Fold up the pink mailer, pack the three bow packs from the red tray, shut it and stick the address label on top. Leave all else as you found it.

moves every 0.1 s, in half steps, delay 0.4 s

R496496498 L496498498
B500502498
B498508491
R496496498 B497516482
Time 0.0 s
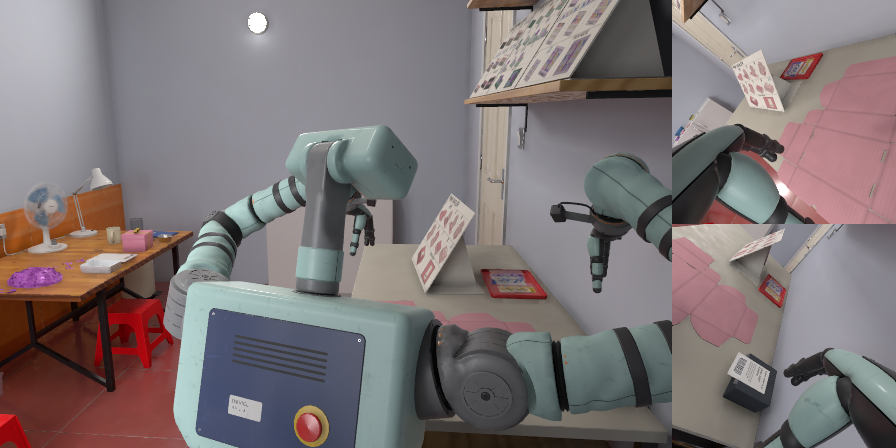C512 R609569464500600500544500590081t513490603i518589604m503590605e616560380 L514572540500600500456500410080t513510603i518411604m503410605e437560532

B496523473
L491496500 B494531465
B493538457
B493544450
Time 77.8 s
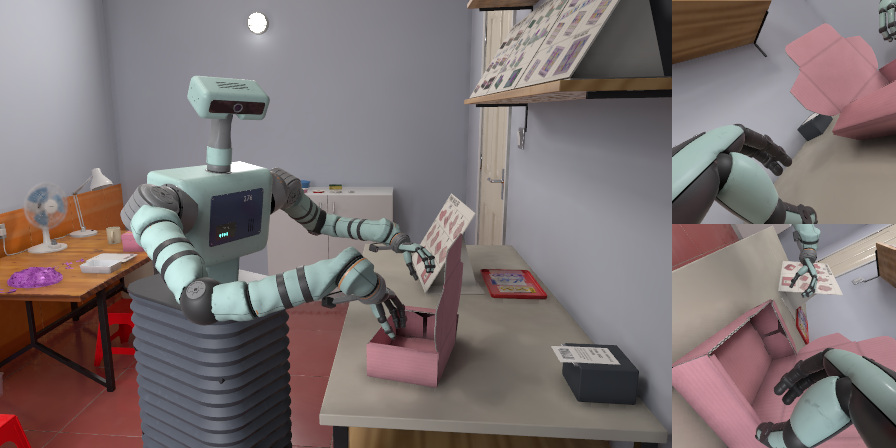C512 R532612514539592496542486590030t513518605i518561605m504560605e435586495 L563614623526582449449556565044t513489605i518432606m503432605e483591709

R501552498494502480500 L507500433504548482500
R498530499 L504500434504548482500
L501500435503546484500
L498508437501536487500
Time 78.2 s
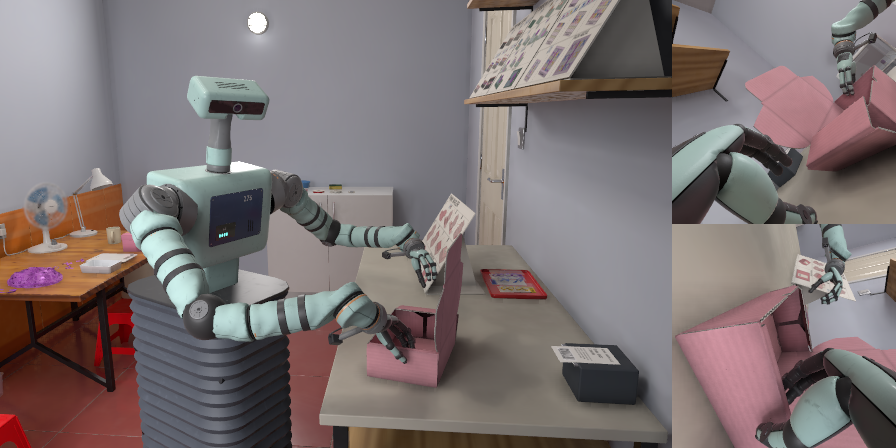C512 R536629516558581490537485592030t513518605i518561605m504560605e432599504 L564615606515580442489559580044t513489605i518432606m503432605e499599693

L492518441500522491500
L485528447499510497500
L481530456497504501500
L486518474497500501500
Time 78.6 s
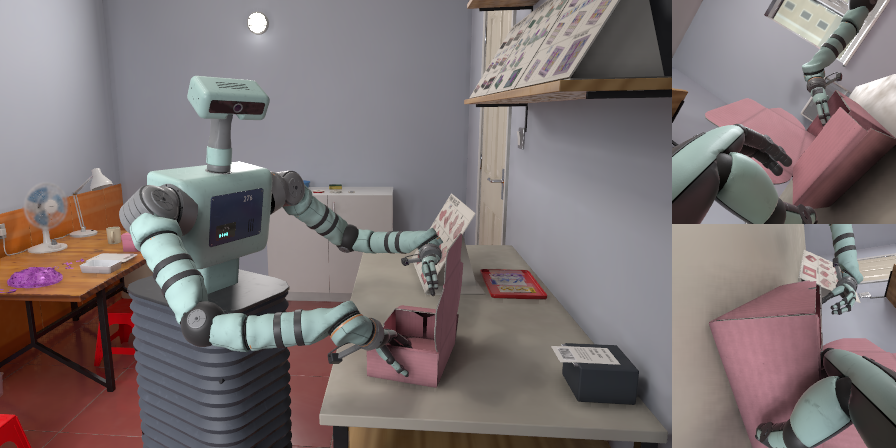C512 R537633516561578488537484592030t513518605i518561605m504560605e431602506 L565617593506580440521558579044t513489605i518432606m503432605e510600681

hold
hold
hold
hold
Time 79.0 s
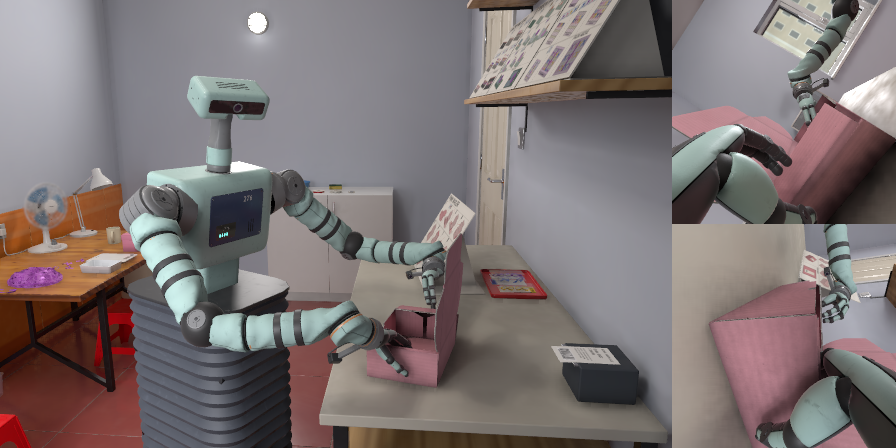C512 R537633516561578488537484592030t513518605i518561605m504560605e431602506 L562623582502579438528559576044t513489605i518432606m503432605e513603670

hold
R496496498
hold
R498496499
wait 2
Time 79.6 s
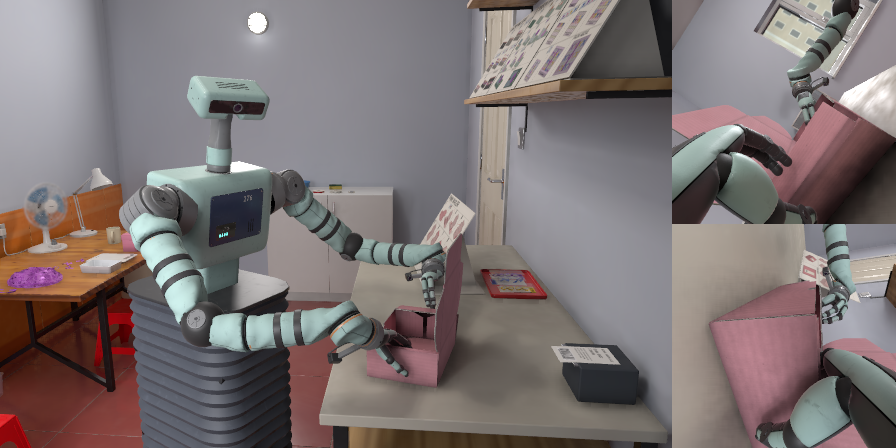C512 R537633516561578488537484592030t513518605i518561605m504560605e431602506 L562623581503579438528559576044t513489605i518432606m503432605e512604669

R496498500t500503500i500498500m500498500
R496500500499500497500t500505500i500496500m500496500 L496498498
R496502500t500505500m500496500 L495498497
R497502501t500505500i500496500m500496500
R497504501t500504500i500496500m500496500 L494496499499500497500
R496506500t500504500i500496500m500496500 L494496495
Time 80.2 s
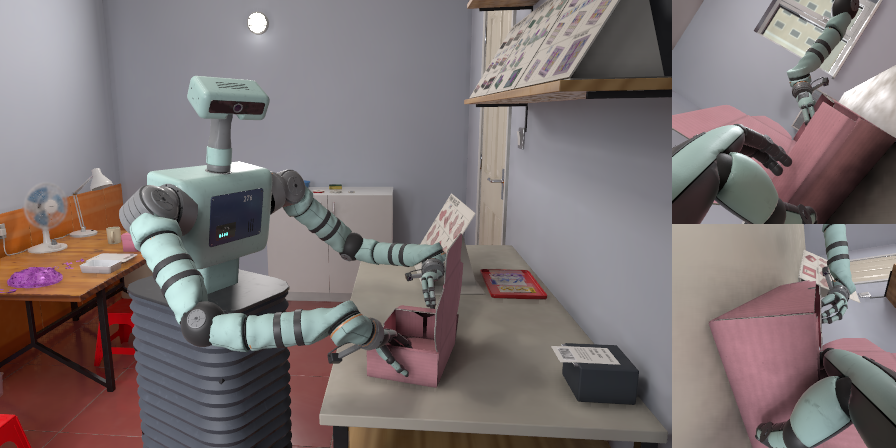C512 R537633516561578488537484592029t513518605i518561605m504560605e431602506 L562623582503579438528559576044t513489605i518432606m503432605e512604669

R496506498t500504500i500496500m500496500 L490496482
R497508497t500504500i500496500m500496500 L486498467
R497508497t500505500i500496500m500496500 L483496461503498497500
Rt500499500i500496500m500495500 L482496459509498495500
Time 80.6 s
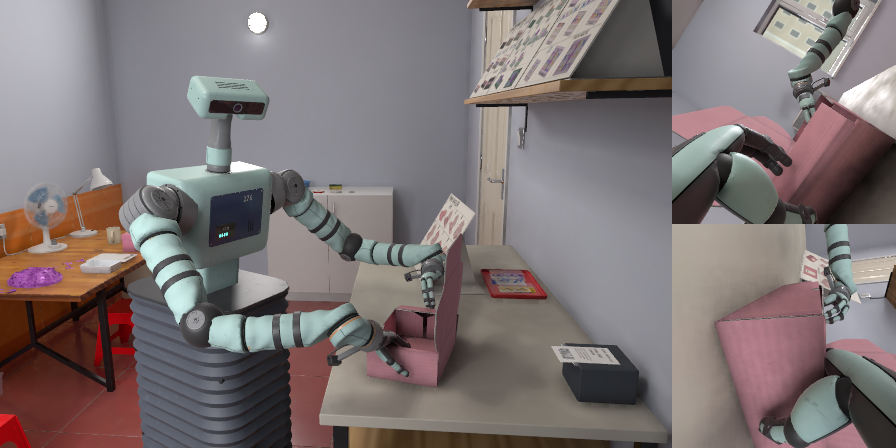C512 R536634516562578488537484592018t513524605i518556605m504555605e430603507 L561624581503578438528559576044t513489605i518432606m503432605e512605670

Ri500496500m500495500 L481496460518498490500
Ri500495500m499500500 L484498464524500487500
Ri500495500m500501500 L488512477528502487500
Ri500495500 L492528488533506486500
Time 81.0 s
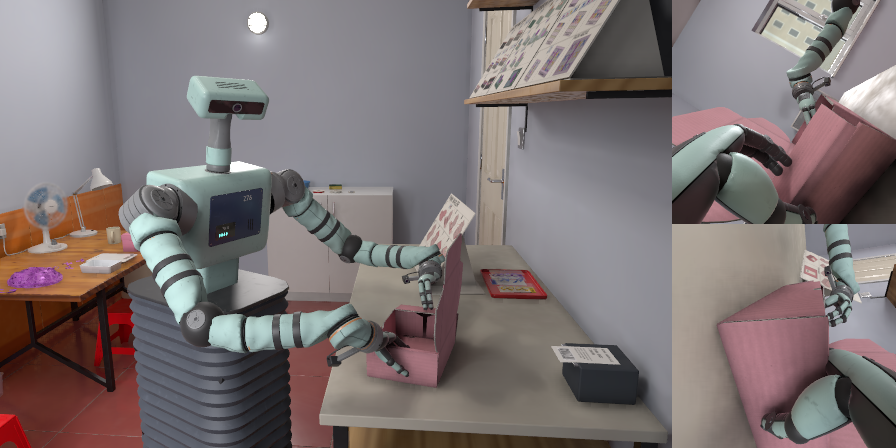C512 R536634516561578488537484591010t513528605i518551605m504550605e431603507 L559623575504579439528558577045t513489605i518432606m503432605e512605667

Rt500505499i500498499m500497499 L496544494536506488500
Rt501509498i499496498m500496499 L501556498539502492500i500503500
Rt501512496i499493496m500495498 L504552502528500495500i501507500
L505534498513500500500i501510500m502507500
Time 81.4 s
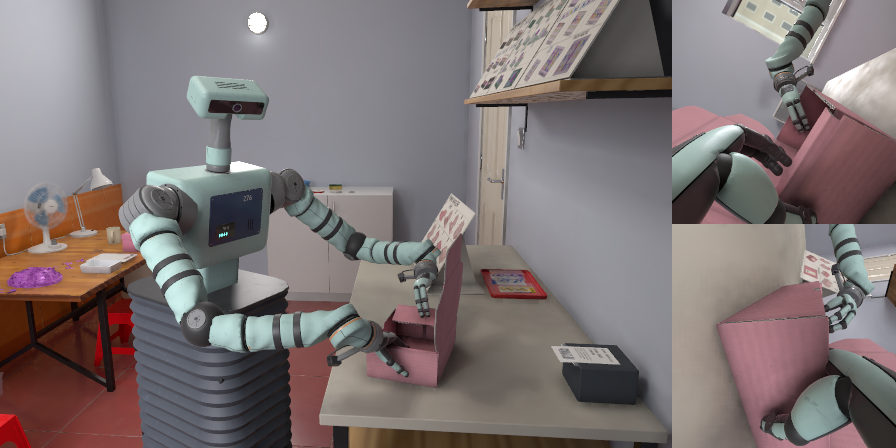C512 R536634516561578489537484591009t513526605i518546606m503549606e431603507 L556625569512588453533541585045t513490605i518432606m503432605e516602665

Rt501511496m500496498 Li501505499m501502500
Rt501511497
hold
Li500502500
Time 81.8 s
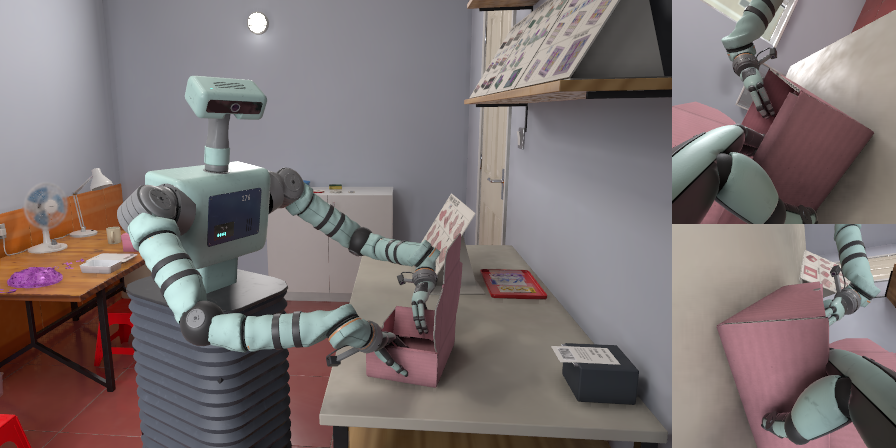C512 R536634516561578489537484591006t513528604i518545605m503547605e431603507 L556634569516595473537519591047t513489605i517430606m503430605e520599661

Lt500496500i500500501m500505500
L497498501
L497498501503500499500t500496500m500505500
L497498501t500496500m500499500
